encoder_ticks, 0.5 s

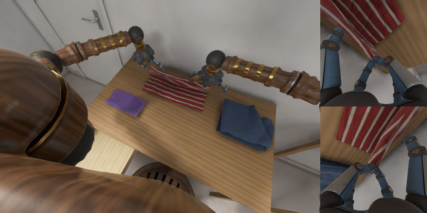R joints 22 81 -101 98 57 -80 89, 741 7 923, 37 -5 -93, 92 -12 37, 0, tips 0 -4 176, 116 0 177, 0 10 180, -115 0 177. L joints 69 74 -95 101 62 -73 35, 737 436 916, 32 0 -95, -95 0 -32, 0, tips 0 8 180, 116 0 177, -3 -10 180, -115 0 177. Torso joints 366. Base. Head 26 59. Camera 99 32 1594, 46 22 -86, 43 -90 0
2298,2966,901,3159,2693,1142,3057,0,0,-4,176,116,0,177,0,10,180,-115,0,177,2828,2887,964,3192,2756,1223,2447,0,0,8,180,116,0,177,-3,-10,180,-115,0,177,366,0,0,2048,2341,2719

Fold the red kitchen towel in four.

2306,2937,868,3224,2631,1098,3186,0,0,26,152,116,0,176,0,-40,133,-115,0,177,2865,2871,928,3241,2742,1209,2468,0,0,-29,150,116,0,177,0,40,133,-116,0,177,366,0,0,2048,2340,2719
